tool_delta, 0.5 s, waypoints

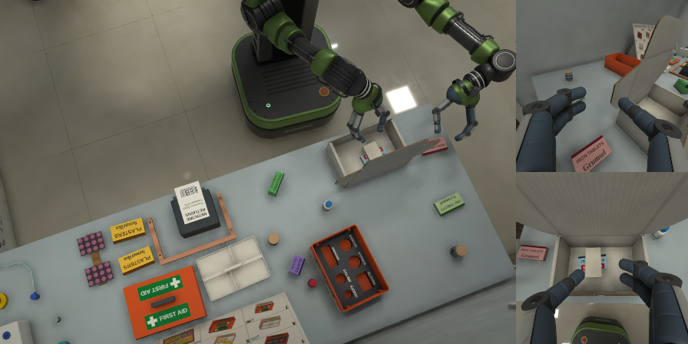R 332 1292 482, 22 81 -55, -90 -4 -43, 49, tips 0 -34 146, 12 32 146, -12 33 147. L 555 1265 473, -33 31 -89, -94 0 35, 45, tips 0 32 145, 12 -31 146, -12 -30 147. Base. Camera 2238, 0 96 27, 100 0 0

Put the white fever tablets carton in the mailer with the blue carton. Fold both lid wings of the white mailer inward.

R546661504554535472499t500500500i500499500m500500500 L500500501500500500499t500500500i500500500 B500500500
